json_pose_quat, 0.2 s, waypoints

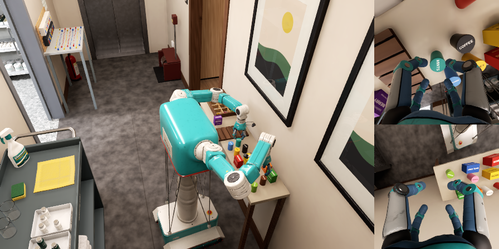R 263 -411 1129, 0 -1 -100, 91 41 0, 59, tips 0 -36 123, 36 0 123, 0 36 123, -36 0 123. L 398 33 947, -2 -5 -100, 27 -96 5, 50, tips 0 32 123, 32 0 123, 0 -32 123, -31 0 123. Base. Camera -431 -1201 2276, 26 72 -65, 94 -34 -1
{"right": {"position": [0.263, -0.411, 1.129], "rotation": [0.003, 0.544, 0.839, -0.001], "gripper": 0.059, "thumb": [0.000, -0.036, 0.123], "index": [0.036, 0.000, 0.123], "middle": [0.000, 0.036, 0.123], "ring": [-0.036, 0.000, 0.123]}, "left": {"position": [0.398, 0.033, 0.947], "rotation": [0.025, 0.990, 0.135, -0.016], "gripper": 0.050, "thumb": [0.000, 0.032, 0.123], "index": [0.032, 0.000, 0.123], "middle": [0.000, -0.032, 0.123], "ring": [-0.031, 0.000, 0.123]}, "base": [0.000, 0.000, 0.000]}

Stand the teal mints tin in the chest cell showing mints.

{"right": {"rotation": [0.004, 0.547, 0.837, -0.001], "gripper": 0.060, "thumb": [0.000, -0.036, 0.122], "index": [0.037, 0.000, 0.123], "middle": [0.000, 0.037, 0.123], "ring": [-0.037, 0.000, 0.123]}, "left": {"position": [0.397, 0.027, 0.948], "rotation": [0.028, 0.990, 0.137, -0.017], "gripper": 0.049, "thumb": [0.000, 0.031, 0.124], "index": [0.031, 0.000, 0.123], "middle": [0.000, -0.031, 0.124]}}
